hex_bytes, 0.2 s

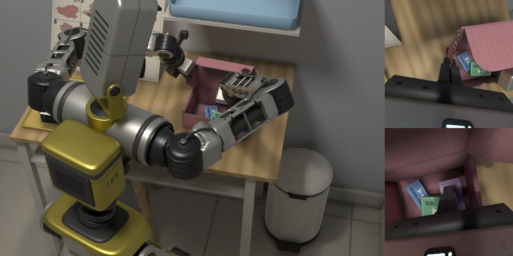R 131 1402 1481, 12 91 40, 96 0 -29, 0. L -28 1304 1548, 31 88 37, 77 0 -63, 2. Base. Camera 1457, -1 71 71, 100 1 0

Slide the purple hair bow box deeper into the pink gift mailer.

7ED8018C1800800800FDA800800800800800800FFC800800800
